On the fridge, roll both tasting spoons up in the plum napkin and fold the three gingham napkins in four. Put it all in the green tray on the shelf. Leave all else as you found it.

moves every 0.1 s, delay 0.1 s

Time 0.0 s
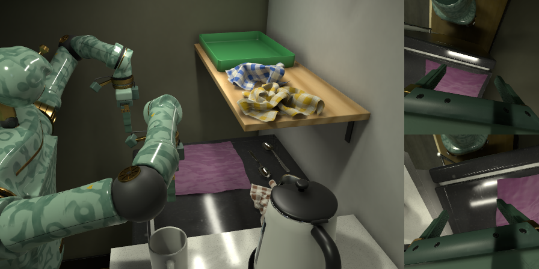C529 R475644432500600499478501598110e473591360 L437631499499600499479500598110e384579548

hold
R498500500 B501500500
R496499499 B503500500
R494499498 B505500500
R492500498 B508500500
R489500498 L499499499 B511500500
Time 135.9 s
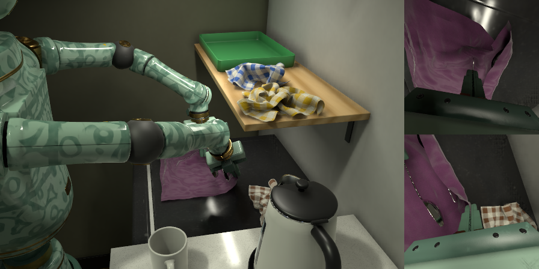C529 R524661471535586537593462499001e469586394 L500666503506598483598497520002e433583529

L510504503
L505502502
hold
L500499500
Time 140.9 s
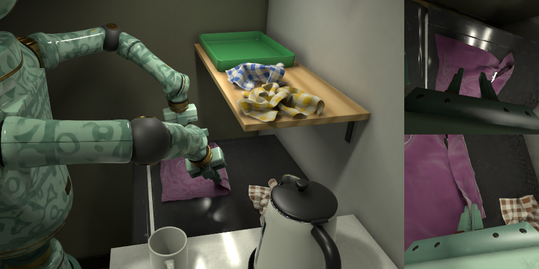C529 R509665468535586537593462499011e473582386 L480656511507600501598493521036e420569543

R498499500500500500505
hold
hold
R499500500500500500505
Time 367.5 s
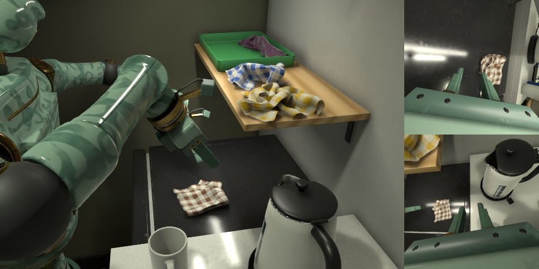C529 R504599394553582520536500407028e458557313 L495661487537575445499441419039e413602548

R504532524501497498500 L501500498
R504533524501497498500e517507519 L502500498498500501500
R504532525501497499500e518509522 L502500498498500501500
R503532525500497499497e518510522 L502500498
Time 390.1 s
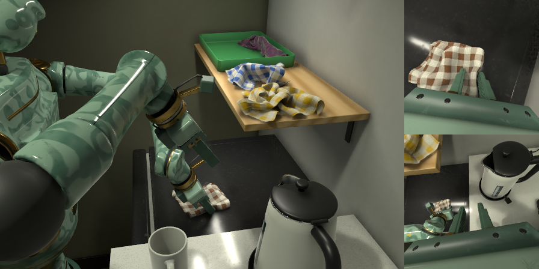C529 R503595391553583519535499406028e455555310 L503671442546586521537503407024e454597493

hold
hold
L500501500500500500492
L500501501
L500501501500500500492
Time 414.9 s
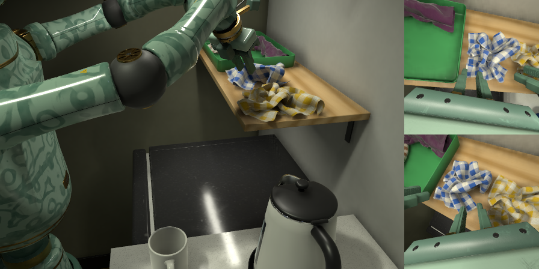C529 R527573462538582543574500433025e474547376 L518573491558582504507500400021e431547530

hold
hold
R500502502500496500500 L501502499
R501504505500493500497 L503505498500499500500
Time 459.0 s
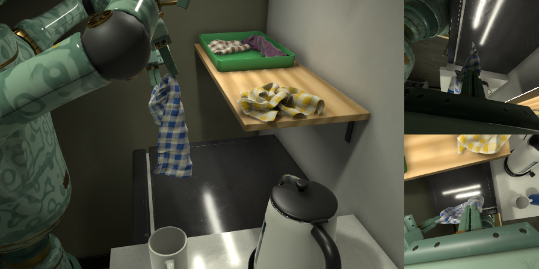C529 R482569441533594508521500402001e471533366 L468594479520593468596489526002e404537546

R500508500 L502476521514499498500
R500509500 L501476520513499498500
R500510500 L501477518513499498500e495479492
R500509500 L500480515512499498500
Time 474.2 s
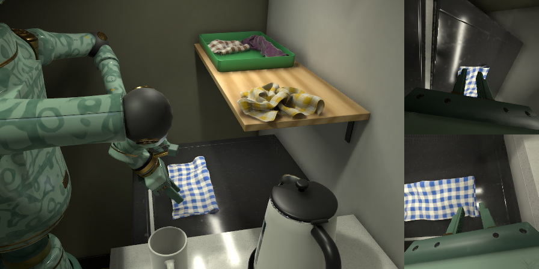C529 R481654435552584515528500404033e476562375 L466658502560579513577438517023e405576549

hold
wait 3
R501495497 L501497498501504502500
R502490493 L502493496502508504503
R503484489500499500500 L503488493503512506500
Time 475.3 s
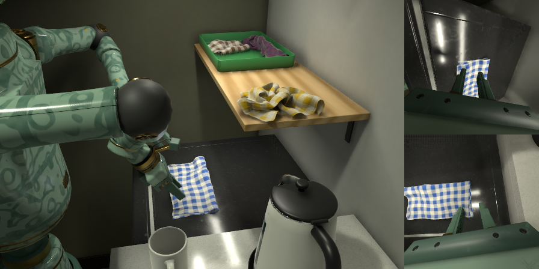C529 R483645428552584516530500405032e476554365 L468652498553585505585448493031e409568549

R507475482e497476477 L506494490508515506504e513494494
R507475481500499500500 L506496489508515506500
R508473480500499500500 L507496488509515505504
R509471479500498500500 L507497487509514505500
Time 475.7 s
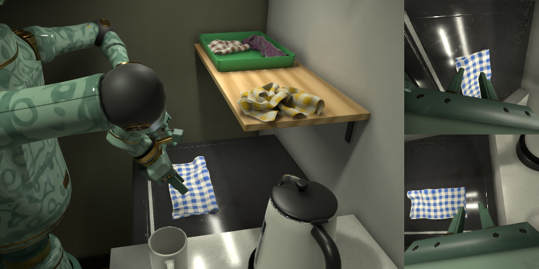C529 R486635421551584518532500405030e474544354 L471650494546589504585457469039e415565545

R510470478 L508497486509515505504
R510470478500499500500e486476468 L508498486509515505500
R511469478500499500500e484477468 L508498486509515504504
R511469479 L508499486509515504500
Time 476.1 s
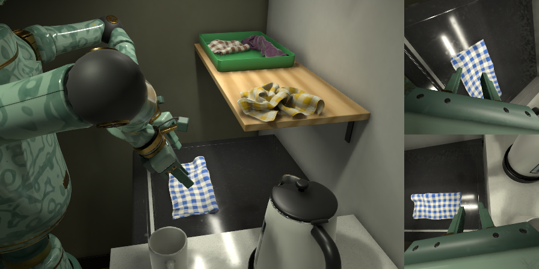C529 R490622412551584519534501406030e469535339 L474649488541591507578468446047e424561538

R510469480 L508500486509515503504
R510469481500500499500 L509502486510515502500e516504485
R511468482500500499497 L509502487510514501504e514509486
R511468483e483496473 L509504487510515500500e514508486
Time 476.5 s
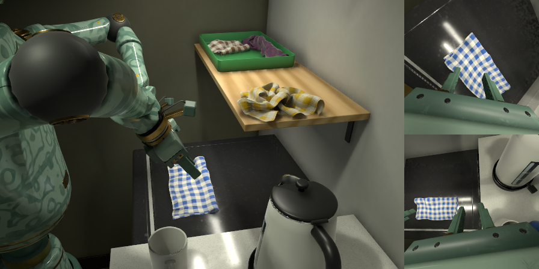C529 R494609403551584519535501406030e461529327 L478650482540591510565480426055e431561532

R511467483500500499500e485503472 L510505486510515499503
R511467483e485501476 L510506486509516499500
R510466484 L511507485508516499503
R507465487 L511511486506516498500
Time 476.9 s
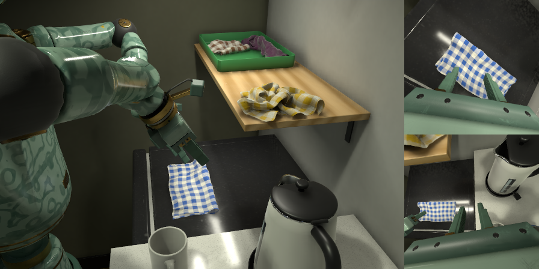C529 R499596396552583520535500406027e454529317 L482652477543589513546491412061e437563525

R507463489 L513514486506516498500
R506466490 L512515488505515498500
R504470492 L511515488504514499503
R502476494 L509513491503511499500
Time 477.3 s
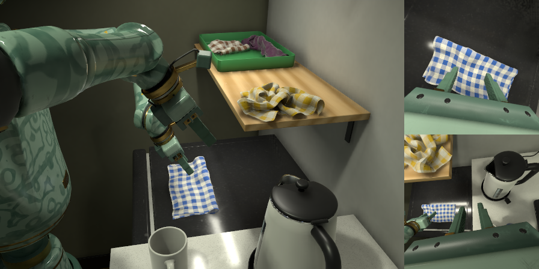C529 R502582392552583520535500406027e448526313 L487658471548587510525498403064e440567519

R501483497 L506510494502507499500
R501491499 L503508497501504499500
L501508499e498513501
L500511500e495519504
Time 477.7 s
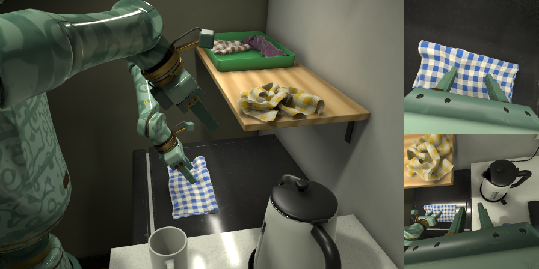C529 R503575391552583519535500406027e447525313 L489663469549587508516500401064e441571518

R499500500 L500514500e496518502
L501514500
L500512500
L500509500
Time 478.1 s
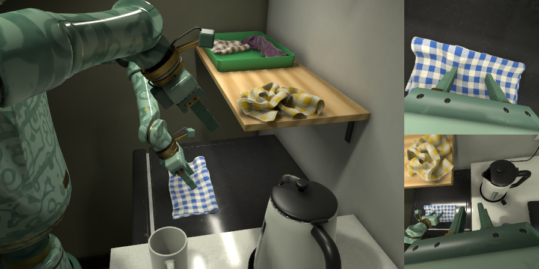C529 R503576391552583519535500406027e447525313 L490668469549587508516500401064e440577517

L500506500
hold
hold
hold
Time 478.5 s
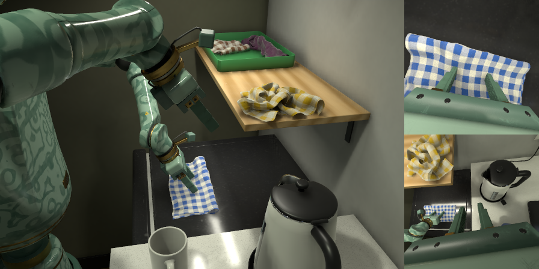C529 R503576391552583519534500406027e447525313 L490670469549587508516500401064e440579517

L500502500
L500505500500500500492
hold
hold
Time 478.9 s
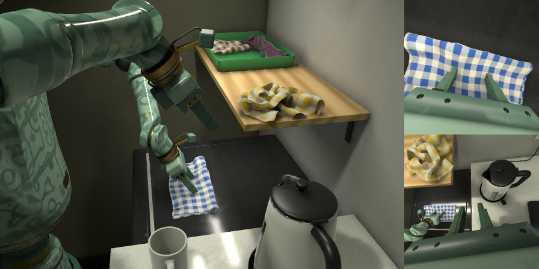C529 R502576391552583519534500406027e447525313 L490671469550586508516500401056e440579517

L499502500
L499502500500500500490
L499502500500500500490
hold
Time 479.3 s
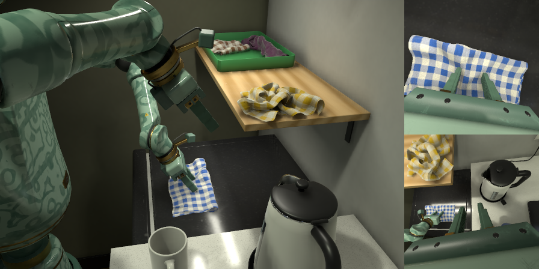C529 R502576391552583519535500406027e447525313 L490671469550586508516500401046e440579517

hold
L499502500500500501493
hold
hold
hold
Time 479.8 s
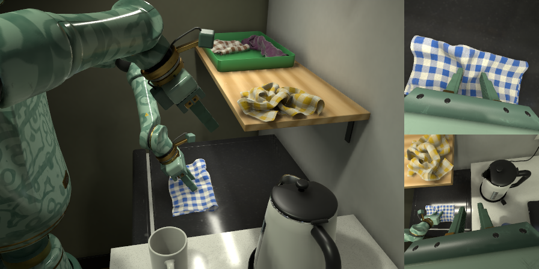C529 R502576391552583519534500406027e447525313 L490671469550586508516500401040e440579517

L499502500500500500492
hold
hold
hold
L499502501500500501492
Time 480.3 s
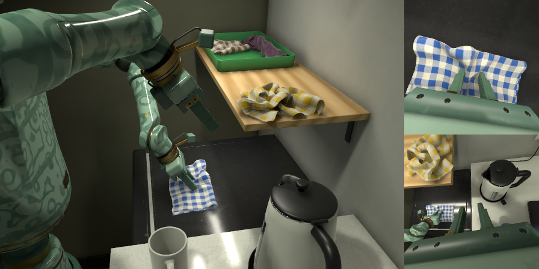C529 R502576391552583519534500406027e447525313 L490671469550586508516500401032e440579517

hold
hold
hold
L499502500500500500491
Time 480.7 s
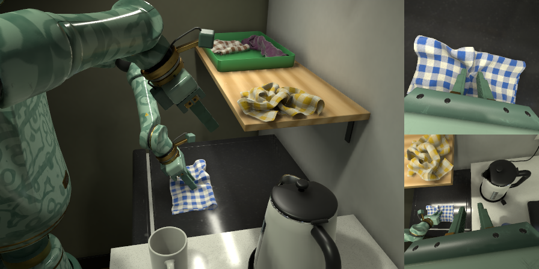C529 R502576391552583519534500406027e447525313 L490671469550586508516500401024e440579517

hold
hold
hold
L499502501500500501493
hold
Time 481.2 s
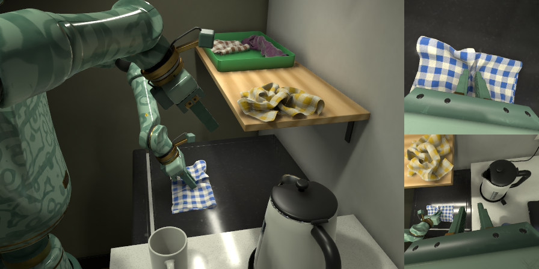C529 R502576391552583519535500406027e447525313 L490671469550586508516500401008e440579517

hold
hold
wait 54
L499495500
L499488501
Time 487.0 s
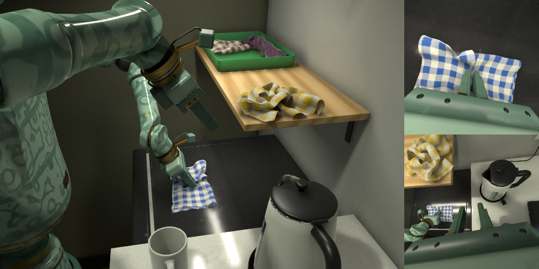C529 R503576391552583519535500406027e447525313 L490671469549587508516500401007e440579517

L501478501500499500495
L500473501
L500470501500500500500
L501470502
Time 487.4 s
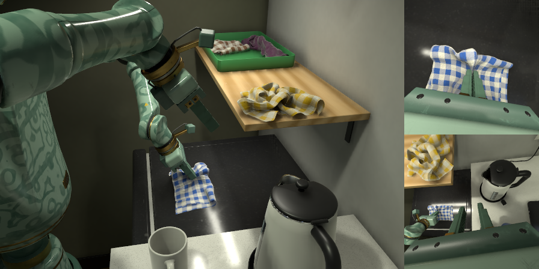C529 R503576391552583519535500406027e447525313 L490660469549587508516500401003e440572520

L501470503
L501470504
L501470506500499500500
L501470507
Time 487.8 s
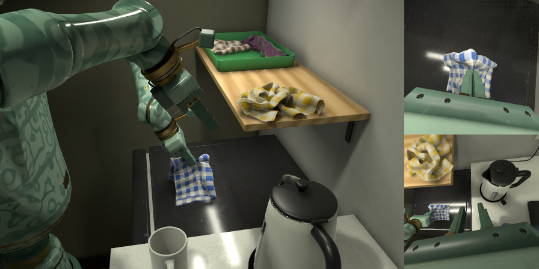C529 R503576391552583519535500406027e447525313 L491648471549587508516500401003e438563523

L501471508500499500500
L502473509500499500500
L502475510
L501479510
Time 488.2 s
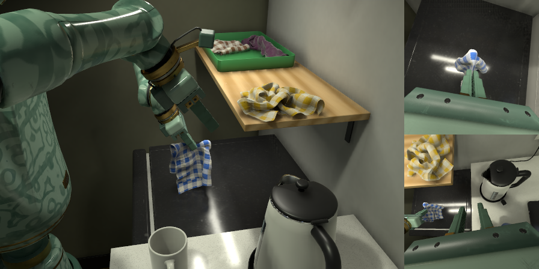C529 R503576391552583519535500406027e447525313 L492637475549586509518500402003e435555527

L500484509
L500489507
L500494503
L500498501
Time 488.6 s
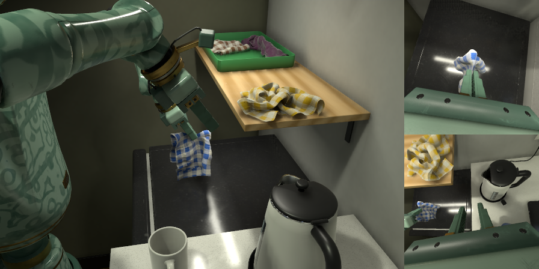C529 R503576391552583519535500406027e447525312 L492632478549587509517500402003e433552529

hold
hold
hold
hold
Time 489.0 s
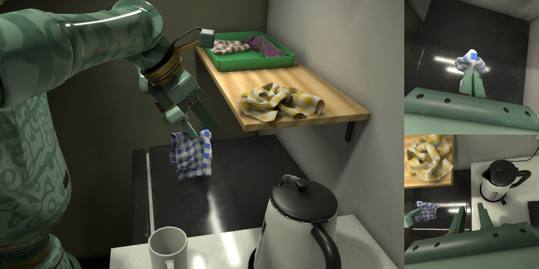C529 R503576391552583519534500406027e447525313 L492632478549587509518500402003e433552529

hold
hold
hold
hold
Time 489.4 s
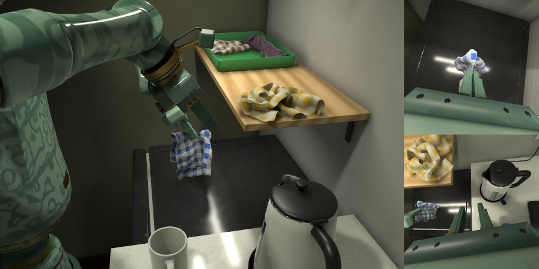C529 R503576391552583519535500406027e447525313 L492632478549587509518500402003e433552529

hold
L501499494
L503499487499500500500
L505500480
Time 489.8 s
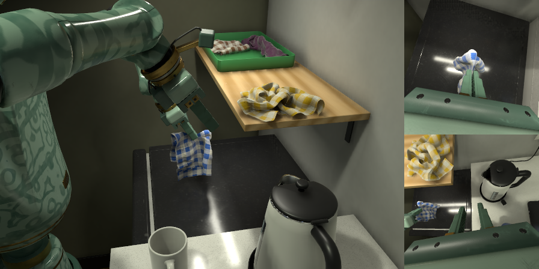C529 R503576391552583519534500406027e447525313 L492632475549587508518499402003e434552527

L507500475498501499500
L507500472497502499500
L507501471496503499500
L507503472495503499500
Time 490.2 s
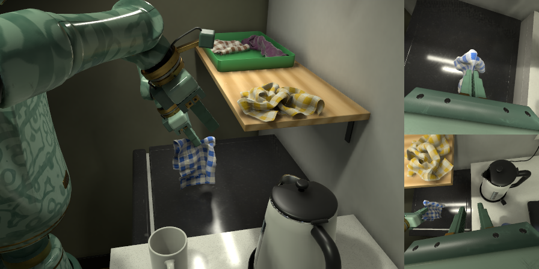C529 R503576391552583519534500406027e447525313 L495632464550587504515496401003e439554520

L507507477495503499500
L503514489494504499500e501511500
L500519502493504498500e494517512
Re498498500 L498521512493504498500
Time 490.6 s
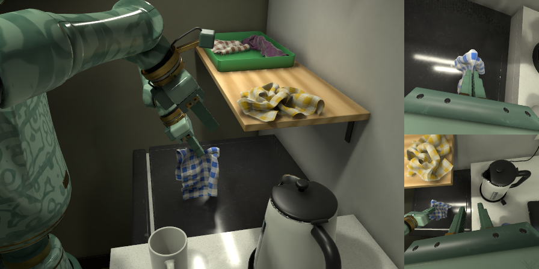C529 R503576390552583519535500406027e447525313 L497637459551586495510488401003e440559520

L497521516493504499500
L496519517494504499500
L496519517495503499500
L496518518495503499500
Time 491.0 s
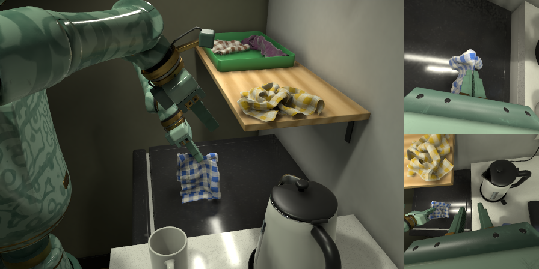C529 R503576391552583519535500406027e446524313 L496646465552584485505479402003e434566528

L496518518495503499500
L496517518495503499500
L496518518495503499500
L497517518495503499500
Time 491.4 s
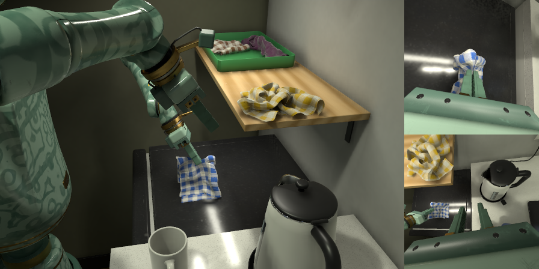C529 R503576391552583519535500406027e446524313 L494654473552582476501472404003e428571535

L496518518495503499500
L496517519495502498500
L496517518495502498500
L497516519495503499500
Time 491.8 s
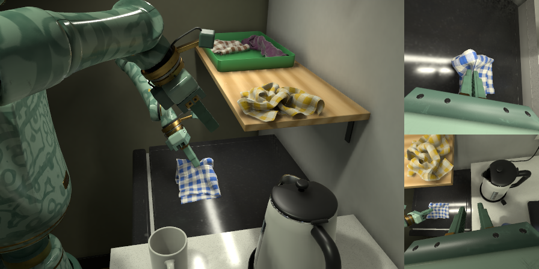C529 R503576391552583519535500406027e446524313 L493661481553579469497465406003e422576539

L497515519496503499500
L497514519497502500500
L496513516
L498510511
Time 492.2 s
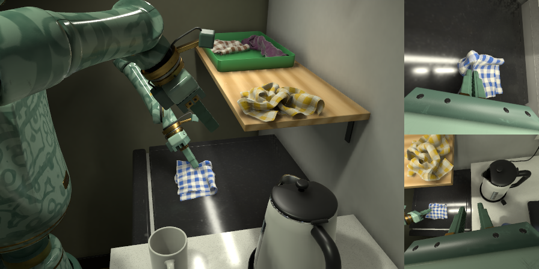C529 R503576391552583519534500406027e446524313 L492667488552577463494461408003e421576540

L498508507500500500500
L499504503
hold
hold
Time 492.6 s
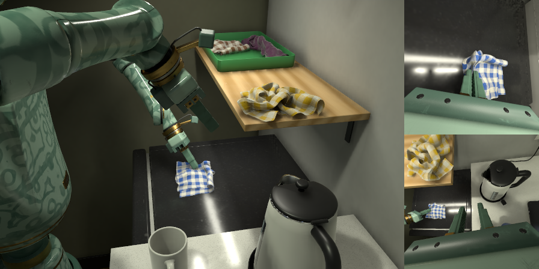C529 R503576391552583519534500406027e446524313 L491669490552577463494461408003e420577540

hold
L500500500500500500510
L499499501500500500511
L499498501
L500497501500500500508
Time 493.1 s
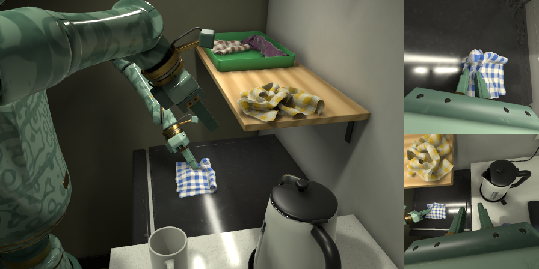C529 R503576391552583519534500406027e447524313 L491669490552577463494461408014e420576540

L500498501
L499497502
L496494504501500500500
L493490506502499500504
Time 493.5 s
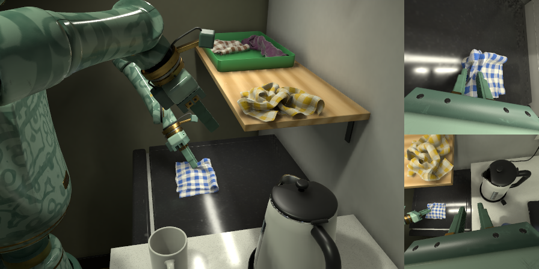C529 R503576391552583519534500406027e446524313 L491668491552577464494461408022e420575541

L489485507504497500500
L488482506506496501500
L490481502508496502500
L492482497508495503500
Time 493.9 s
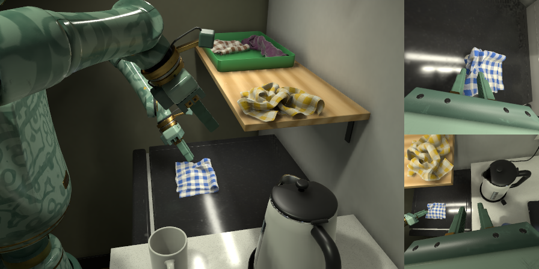C529 R502576391552583519534500406027e446524313 L487661494553581473499469405026e414572545

L494484492509495504500
L495484488510494505503
L497486486510494506500
L498488484509495505500
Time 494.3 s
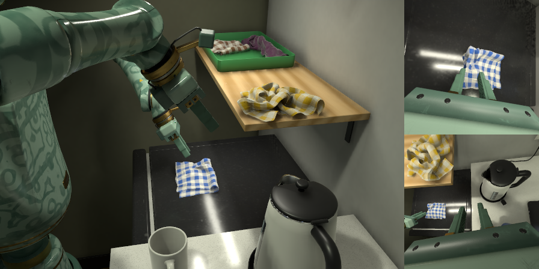C529 R503576391552583519534500406027e447524313 L484654489549587488508482402029e419568543

L500491486507496504500
L500494489505497503500
L500496495503498502500
L499499498
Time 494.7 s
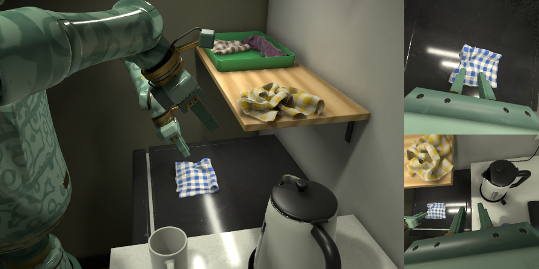C529 R503576391552583519534500406027e446524313 L485652485545589497513490401029e425565538

hold
hold
L502500493502499500503
L505500486504498499505
L508501479505498498500
